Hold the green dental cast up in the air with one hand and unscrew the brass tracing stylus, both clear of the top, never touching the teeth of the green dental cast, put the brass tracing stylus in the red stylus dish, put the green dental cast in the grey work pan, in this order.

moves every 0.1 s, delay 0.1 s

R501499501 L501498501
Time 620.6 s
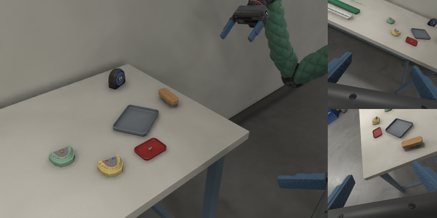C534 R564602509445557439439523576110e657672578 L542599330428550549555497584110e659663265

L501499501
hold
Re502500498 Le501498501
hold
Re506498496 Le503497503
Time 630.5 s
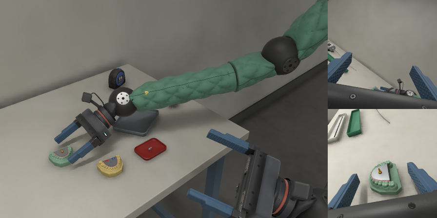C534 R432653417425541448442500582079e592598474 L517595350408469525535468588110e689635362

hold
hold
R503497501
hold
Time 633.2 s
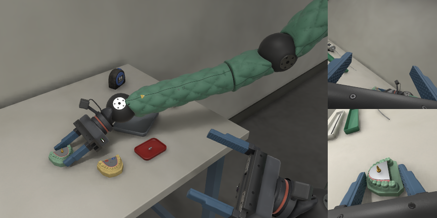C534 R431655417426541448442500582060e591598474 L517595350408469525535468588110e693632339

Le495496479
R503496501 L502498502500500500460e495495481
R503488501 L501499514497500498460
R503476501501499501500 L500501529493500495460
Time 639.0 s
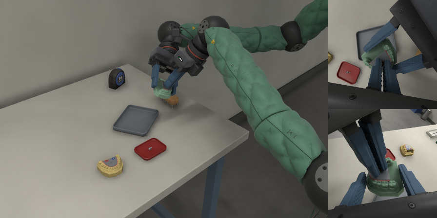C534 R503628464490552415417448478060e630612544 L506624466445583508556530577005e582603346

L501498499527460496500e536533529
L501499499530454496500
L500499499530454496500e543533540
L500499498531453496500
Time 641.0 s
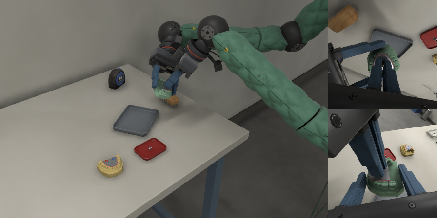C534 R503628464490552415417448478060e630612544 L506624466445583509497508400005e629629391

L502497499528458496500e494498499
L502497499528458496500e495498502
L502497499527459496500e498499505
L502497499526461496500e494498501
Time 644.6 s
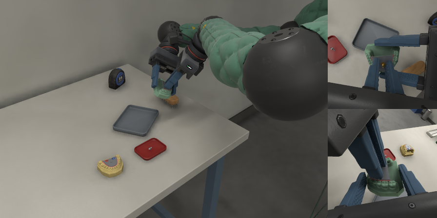C534 R503628464490552415417448478060e631612545 L506624466444582509529510595012e542539341

L501498499
L502499498499502500500
L501499498500500500488
hold
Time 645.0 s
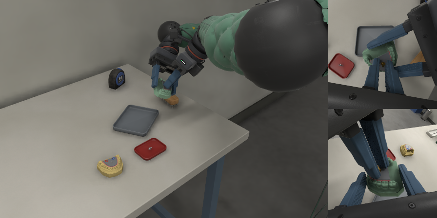C534 R503628464490552415417448478060e631612545 L506624465444583509545521587012e541537341

R501498499
hold
L501498499501498500500
L501498499511483498500
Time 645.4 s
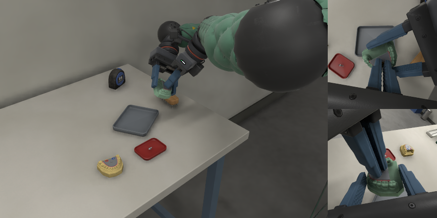C534 R503628464490552415417448478060e631612545 L506624466445583508544520588005e541537342

L501498499523466496500
L501499498529457496500
L501499498529456496500
L501499498529456496500e520543497
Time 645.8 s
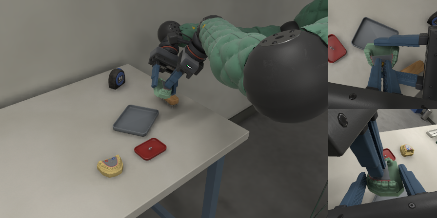C534 R503628464490552415417448478060e630612545 L506624466445583508497488599006e548554338

L501499499529456496500
L500498499529456496500
L501499499529456496500
L500499499530455496500
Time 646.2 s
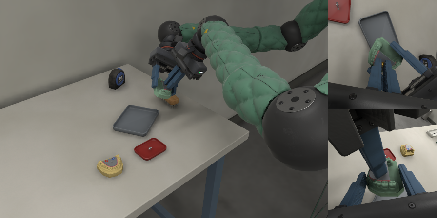C534 R503628464490552415417448478060e630611545 L506624466445583508438453563006e558573337

L501499498530455496500
L501498498529456496500e528540511
L501499498529456496500
L500499499529456495500
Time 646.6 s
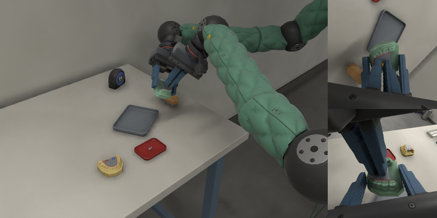C534 R503628464490552415418448478060e630611544 L506624466445583508417446487006e571591340

L501499499529456495500
L501498499529456496500
L501499499529455496500e536536527
L501499499529455496500
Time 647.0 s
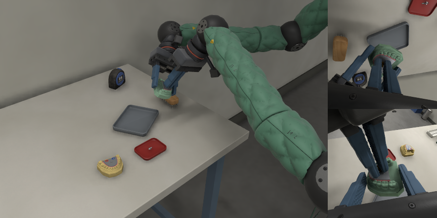C534 R503628464490552415417448478060e630611545 L506624466445583509446473421006e587608350

L501498499529455496500
L501498499530455496500
L501498499529456496500e541525542
L502497498529457496500
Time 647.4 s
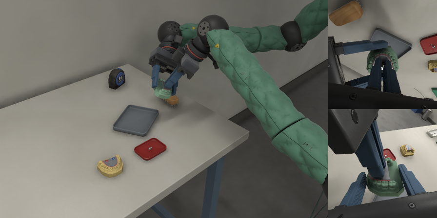C534 R503628464490552415418448478060e630611544 L506624466445583509509516402006e606622365

L501497498529456496500
L502497499529456496500e540514553
L502497499528457496500
L502497499518472497500
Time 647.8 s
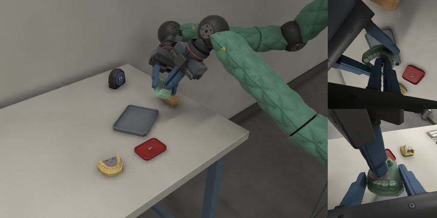C534 R503628464490552415418448478060e630612544 L506624466445583509570551450006e626629387

hold
hold
hold
L500497499500500501510
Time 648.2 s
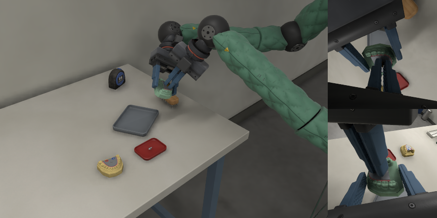C534 R503628464490552415417448478060e630612544 L506624465445583509575553460006e629629390

L500498500498503501507
L501498501487519502500e475495477
L501498501476536504500
L499498498471544505500
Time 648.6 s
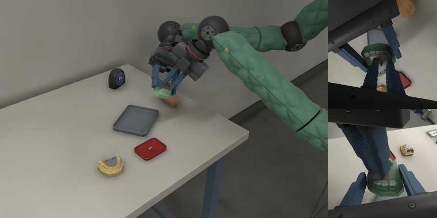C534 R503628465490552415417448478060e630612544 L506624466445583508565549441013e621628381

L500498498470546504500e448479451
L501498499470546504500
L501498500471545504500
L502498501471545504500e451468463
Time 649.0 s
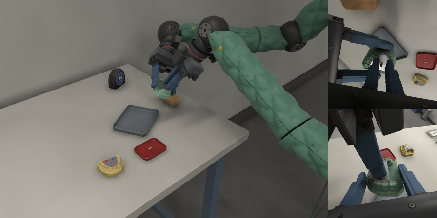C534 R503628464490552415417448478060e630611544 L506624465445583508499509400013e602619361

L501497500470546504500
L501498499470545504500
L501498499470545504500
L501498499470545504500
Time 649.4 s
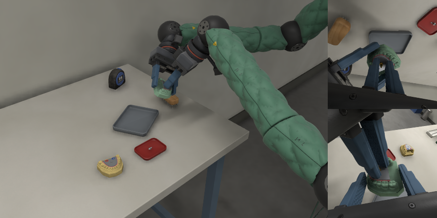C534 R503628464490552415417448478060e630611545 L506624466444583508446471421013e583604347

L501498499470546504500e458457481
L501498500470546503500
L501498499470545503500
L501498499471545504500
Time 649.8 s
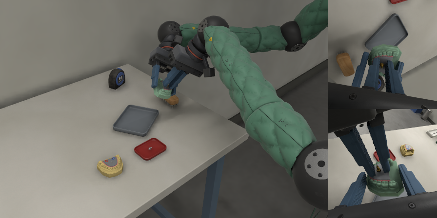C534 R503628464490552415417448478060e630612545 L506624466445583508417445490013e567586339

L502498499471544504500
L501498499470545504500
L501498499471545504500e472454500
L501498499471543504500
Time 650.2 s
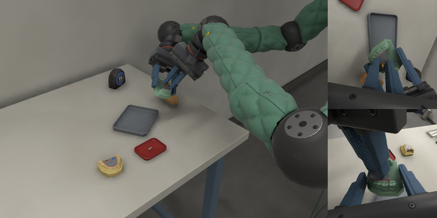C534 R503628464490552415417448478060e630612545 L506624466444583508439453564013e555567337

L501498499470544504500
L502499499470545504500
L502498499471544504500
L501497499471544504500
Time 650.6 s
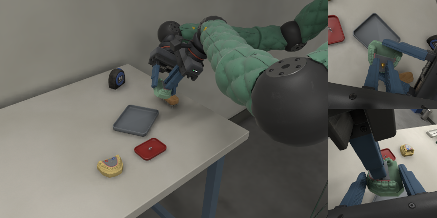C534 R503628464490552415417448478060e631612545 L506624465444582508500490599013e545548339

L501498499473540503500
L501498499483526502500
hold
hold
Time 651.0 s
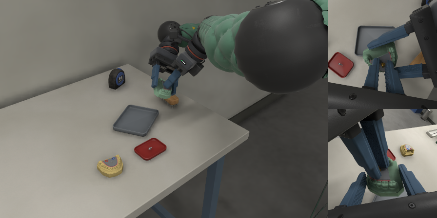C534 R503628464490552415417448478060e631612545 L506624466444583509545521587013e541536341

L501499498500500500487
hold
hold
hold
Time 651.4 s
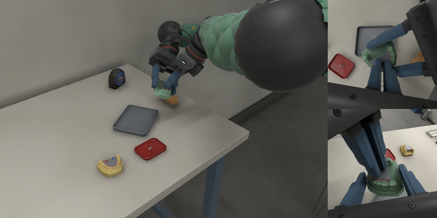C534 R503628464490552415417448478060e631612545 L506624466444583509545521587006e541536342

L501498499502496499500
L501498499512481498500
L501498499523465497500e512535494
L501499498529457496500
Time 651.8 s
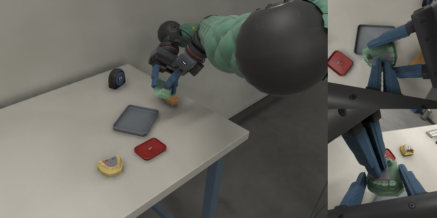C534 R503628464490552415417448478060e630612545 L506624466445583508520504598006e544544340

L500498498530456496500
L500498498529456496500
L501499499529455496500
L501499499529456496500
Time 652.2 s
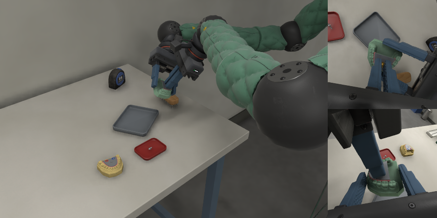C534 R503628464490552415417448478060e630612545 L506624466445583508463467587006e553564337

L501499499529456496500e524542503
L500498498529456496500
L500498499529456496500
L501499498530455496500
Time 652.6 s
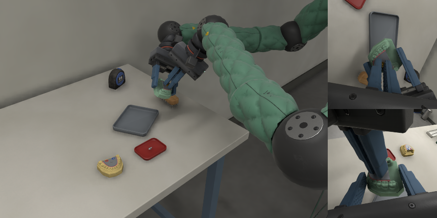C534 R503628464490552415418448478060e630612545 L506624466445583508420445525006e564582338

L501499498530456496500
L501499498529456496500
L501499499529455496500e532538522
L501499499529456496500
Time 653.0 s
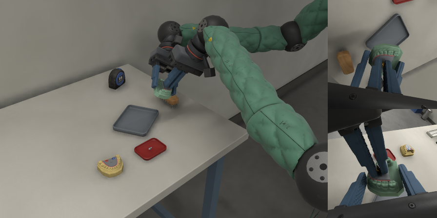C534 R503628464490552415418448478060e630612545 L506624466445583509426457448006e579600344

L501499499529456496500
L501498499529456495500
L501498499529456495500
L501498499529456496500e540528538
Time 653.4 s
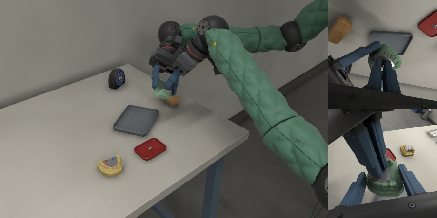C534 R503628464490552415418448478060e630612545 L506624466446584509485501401006e597616357

L501498499529455496500
L501497499529455496500
L502497499529456496500e541518549
L502497499529457496500
